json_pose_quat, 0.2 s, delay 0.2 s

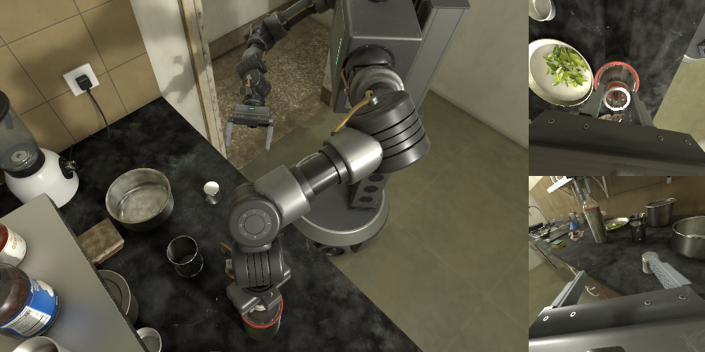R 385 281 134, 7 97 -24, 100 -7 0, 110. L 313 751 240, 0 0 -100, -75 -66 0, 43. Camera 288 935 967, 4 -55 -84, -100 -6 -1
{"right": {"position": [0.385, 0.281, 0.134], "rotation": [0.420, -0.576, -0.538, -0.451], "gripper": 0.110}, "left": {"position": [0.313, 0.751, 0.240], "rotation": [0.000, 0.912, -0.410, -0.001], "gripper": 0.043}}

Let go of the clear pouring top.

{"right": {"position": [0.385, 0.280, 0.135]}, "left": {"position": [0.314, 0.750, 0.240], "gripper": 0.065}}
